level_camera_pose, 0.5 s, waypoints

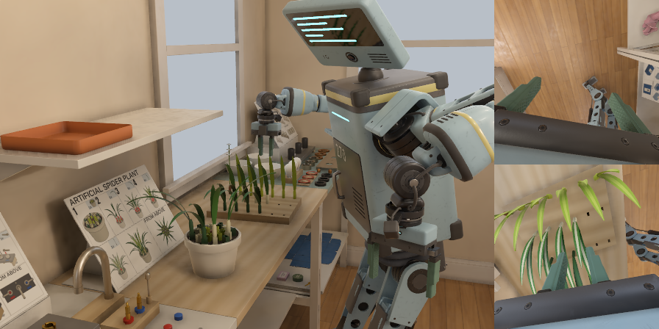R 68 438 1942, -2 100 -3, 92 1 -39, 31. L 292 459 886, 1 100 -2, -71 2 71, 110. Base. Camera 686, 0 24 97, 100 2 0
R517609736498600497592501461031 L573615471501600498429502571110 B500500500

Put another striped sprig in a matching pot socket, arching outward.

R516630735498600497592501462031
